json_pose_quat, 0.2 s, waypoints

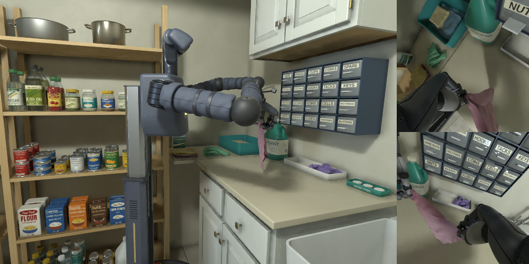R 508 30 1170, -3 31 -95, 97 23 5, 0, tips 15 40 125, 21 51 126, 4 48 126, -13 47 122, -27 49 109. L 496 229 1171, 3 -57 -82, 21 -80 56, 0, tips 14 -43 125, 22 -51 126, 4 -50 125, -13 -47 122, -27 -49 109. Base. Camera 288 -1078 1286, -9 99 -13, 100 10 1
{"right": {"position": [0.508, 0.030, 1.170], "rotation": [0.107, -0.608, -0.778, -0.114], "gripper": 0.000, "thumb": [0.015, 0.040, 0.125], "index": [0.021, 0.051, 0.126], "middle": [0.004, 0.048, 0.126], "ring": [-0.013, 0.047, 0.122], "little": [-0.027, 0.049, 0.109]}, "left": {"position": [0.496, 0.229, 1.171], "rotation": [0.297, 0.949, 0.105, -0.015], "gripper": 0.000, "thumb": [0.014, -0.043, 0.125], "index": [0.022, -0.051, 0.126], "middle": [0.004, -0.050, 0.125], "ring": [-0.013, -0.047, 0.122], "little": [-0.027, -0.049, 0.109]}, "base": [0.000, 0.000, 0.000]}

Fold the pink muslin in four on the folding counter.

{"right": {"position": [0.531, 0.032, 1.171], "rotation": [0.105, -0.612, -0.775, -0.118], "thumb": [0.016, 0.056, 0.119], "index": [0.020, 0.039, 0.122], "middle": [0.004, 0.043, 0.123], "ring": [-0.013, 0.048, 0.122], "little": [-0.028, 0.050, 0.109]}, "left": {"position": [0.519, 0.230, 1.172], "rotation": [0.299, 0.951, 0.083, -0.004], "thumb": [0.016, -0.059, 0.119], "index": [0.020, -0.041, 0.122], "middle": [0.004, -0.046, 0.123]}}
